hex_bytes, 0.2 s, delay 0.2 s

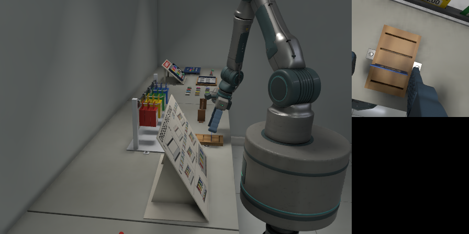R 174 545 1387, -30 95 4, 12 0 99, 83. Base. Camera 611, 0 34 94, 100 -1 0

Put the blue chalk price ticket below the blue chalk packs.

7E37E98557F07F97FB139800800800
